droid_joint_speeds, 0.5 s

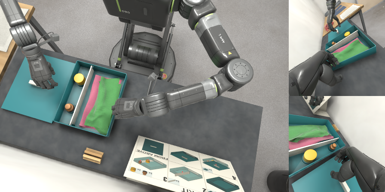R joints 93 78 -78 124 80 -60 20, 453 -276 99, 0 0 -100, 88 48 0, 38, tips 15 21 124, 21 73 125, 4 73 126, -13 74 122, -27 76 109. L joints 100 42 -83 98 108 -61 -28, 501 75 123, 1 -4 -100, -16 99 -4, 35, tips 15 -22 124, 21 -72 125, 4 -72 125, -13 -72 122, -28 -74 110. Torso joints 184. Base. Camera 649 187 982, -25 -6 -97, -26 96 0

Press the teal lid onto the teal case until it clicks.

[-0.09, 0.11, -0.07, -0.22, -0.38, 0.01, 0.53, 0.60, 0.000, 0.000, 0.000, 0.000, 0.000, 0.000, 0.000, 0.000, 0.000, 0.000, 0.000, 0.000, 0.000, 0.000, 0.000, 0.04, 0.72, 0.08, 0.33, 0.15, -0.18, -0.15, 0.63, 0.000, 0.000, 0.000, 0.000, 0.000, 0.000, 0.000, 0.000, 0.000, 0.000, 0.000, 0.000, 0.000, 0.000, 0.000, -0.001, 0.000, 0.000, 0.000]
